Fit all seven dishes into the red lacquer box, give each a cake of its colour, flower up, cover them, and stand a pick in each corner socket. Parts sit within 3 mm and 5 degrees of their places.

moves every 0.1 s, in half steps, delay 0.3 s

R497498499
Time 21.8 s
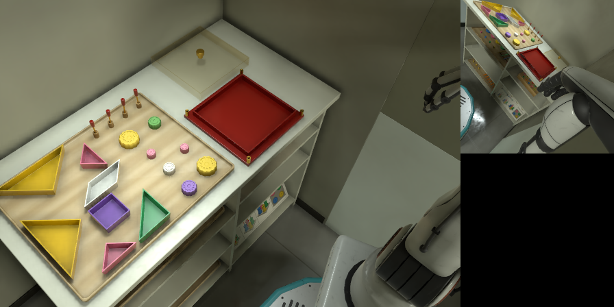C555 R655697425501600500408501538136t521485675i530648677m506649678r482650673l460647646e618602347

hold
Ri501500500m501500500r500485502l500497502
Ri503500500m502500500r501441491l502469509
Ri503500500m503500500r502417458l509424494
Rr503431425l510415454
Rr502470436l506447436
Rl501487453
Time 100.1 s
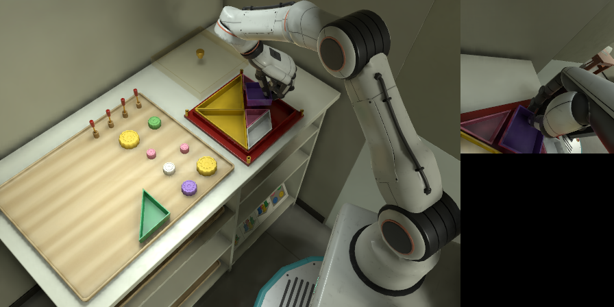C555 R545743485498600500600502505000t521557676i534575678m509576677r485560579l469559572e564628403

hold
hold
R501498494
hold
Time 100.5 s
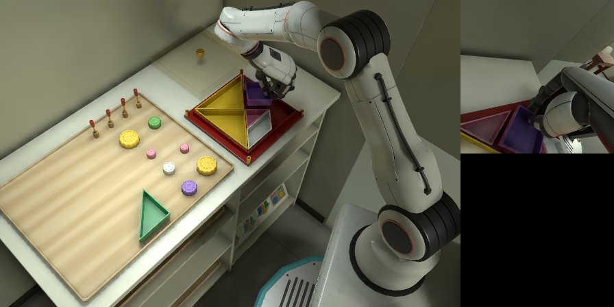C555 R545743485498600501600502505000t521557676i534575678m509576677r486560580l469559572e564628402

hold
hold
R499506498499506503500
R499516498499510503500
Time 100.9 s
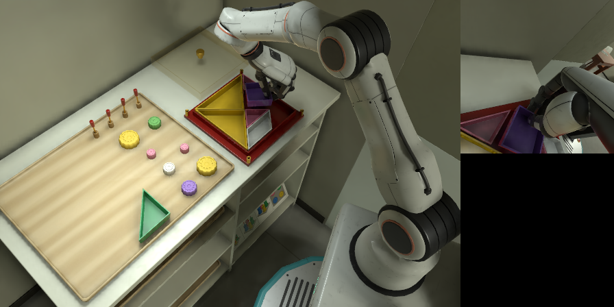C555 R545743485498600501600502505000t522557676i535575678m509576677r486561580l469559572e564628402

R500524500499506503500
R500524500
R501524497
R501524497
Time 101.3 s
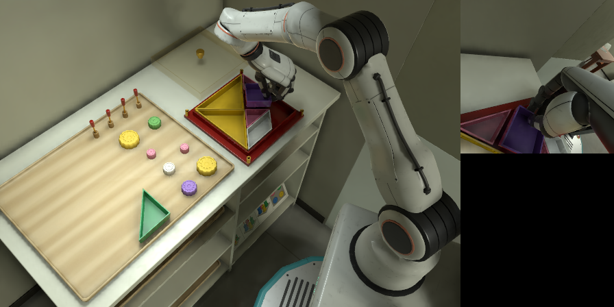C555 R545745485497600501600503501000t522557676i535575678m509576677r486561580l469559572e563629404

R501518497501502502500
R502512499
hold
R501500497
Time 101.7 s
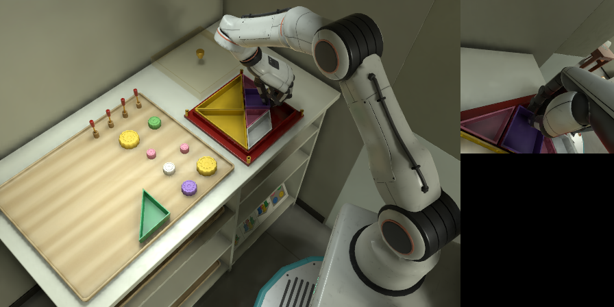C555 R544752485496600500600504501000t522557676i535575678m509576677r486561580l469559572e562633406

hold
hold
Rt503522492i496488495m499489495
Rt501507498i499496499m500496499
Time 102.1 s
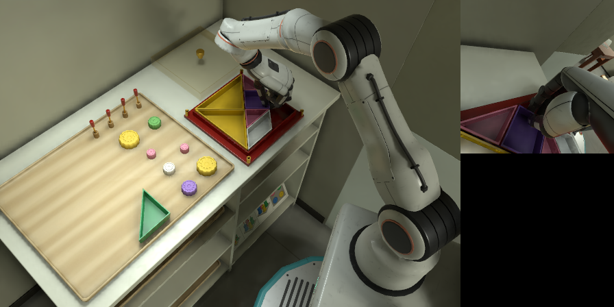C555 R545753485496600501600504500000t522557676i535575678m509576677r486561580l469559572e562633406

Rt500499500i500501500m500501500
Rt500499500
Rt500499499i500502499m500502499
Rt500499500i500502500m500502500
Rt500495500i500508500m500506500r500499502l500499502
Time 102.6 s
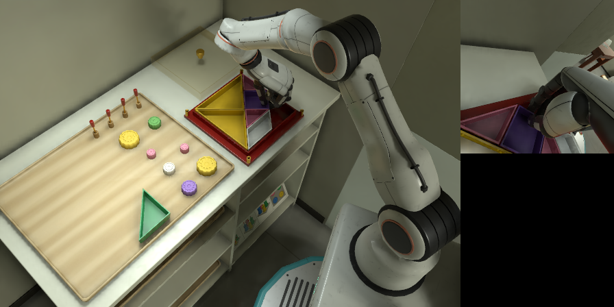C555 R544753485496600501600504500000t521555677i535576678m509577678r486561580l469559572e562633406

Rt500495500i500506500r500498506
Ri499504500r500498505l501497507
Rt500499500r500498509l501498504
R502494499l502497505
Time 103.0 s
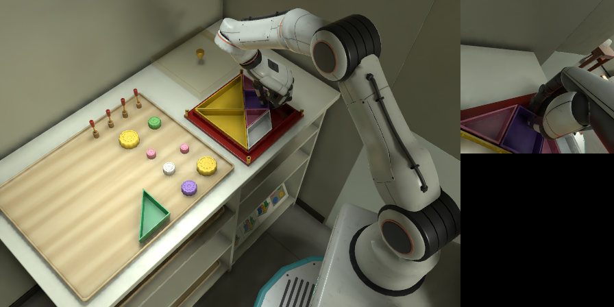C555 R544753485496600501600504500009t521552677i535581678m509582677r486560581l469559573e562633406

R501474497r500499506l501498504
R495454489500498500500
R474452462500490500500r500500502l500500502
R451462437500484500500l500501502
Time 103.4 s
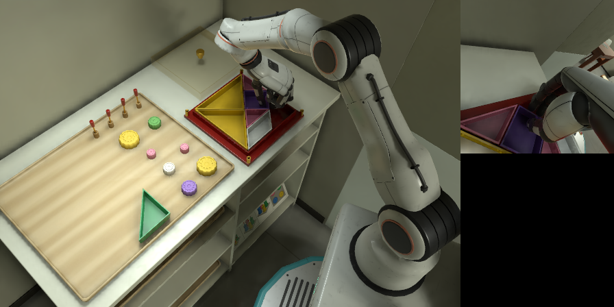C555 R544753485496600501600504500013t521549676i534583678m509584678r486557590l469556579e562633406

R438476421501480497500r500500501
R433488417501478497500l501501502
R432496416499478498500
R435496416498480501500
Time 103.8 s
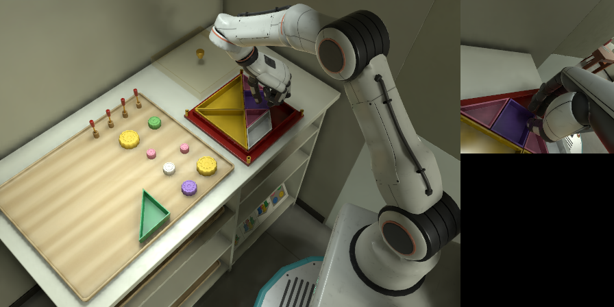C555 R537744476495600501600504509013t521549676i534583678m509584678r486557593l469555583e561624396

R435498416498480501500
R435498416500480500500
R433500415498478501500
R433498417498478501500
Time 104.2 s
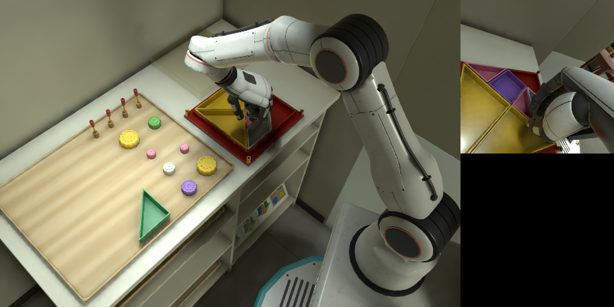C555 R522743457496600501597503525013t521549676i534583678m509584678r486557594l470556584e556619385

R433498417498478501500
R434498419498478501500
R435498416498480501500
R436498418498480501500
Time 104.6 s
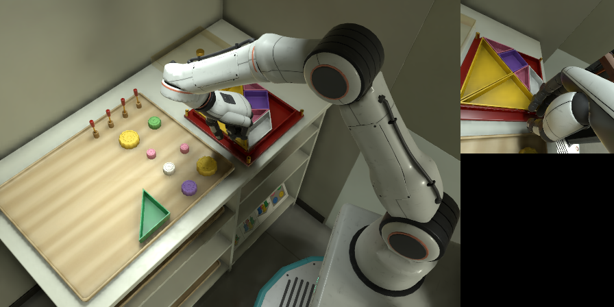C555 R507743439497600501591502540013t521549676i534583678m509584678r486557594l470556584e551618375

R434498419498478501500
R432498420498478501500
R431500419498478501500
R433502417498478501500
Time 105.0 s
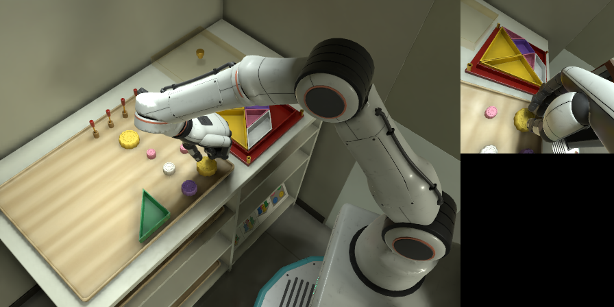C555 R494743423497600500585502553013t521549676i534583678m509584678r486557594l470556584e548618368

R436502422498480501500
R441506426498480501500
R454514444499484503500
R470518464499490503500
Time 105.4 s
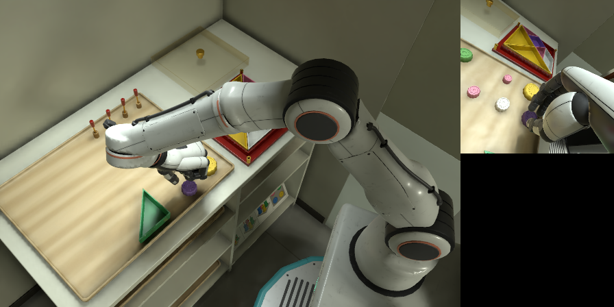C555 R477743403498600500574502568013t521549676i534583678m509584678r486557594l470556584e541621357

R487510485
hold
hold
hold
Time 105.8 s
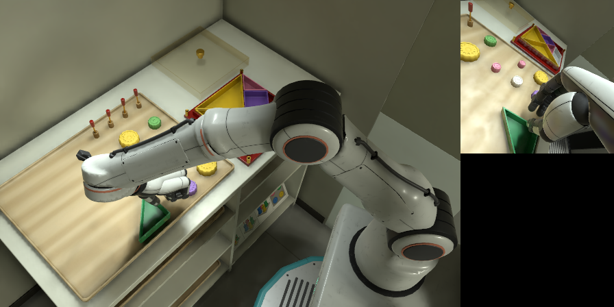C555 R468746391498600500567501575013t521549676i534583678m509584678r486557594l470556584e537624353

hold
hold
R502500503
hold
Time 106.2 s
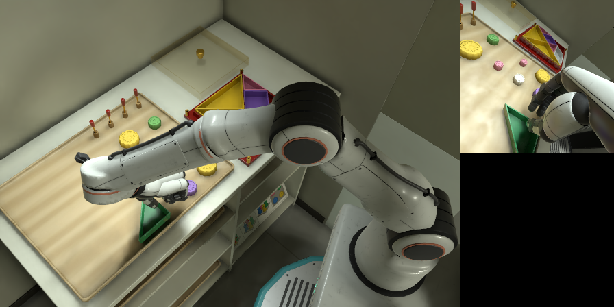C555 R468746391497600500567502575013t521549676i534583678m509584678r486557594l470556584e537624353

hold
R503498501
hold
R503508501
R504524499497498499500
R504534499
R503534501500500500500
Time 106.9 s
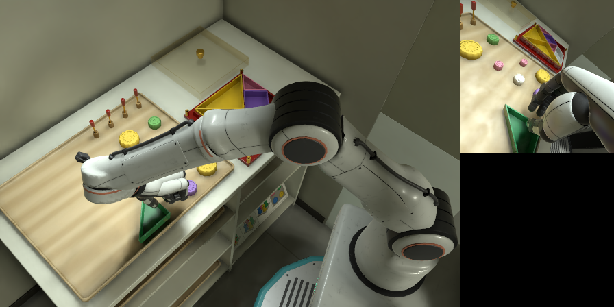C555 R468747392497600500567502575013t521549676i534583678m509584678r486557594l470556584e537624353

R503524501
hold
R503498501
hold
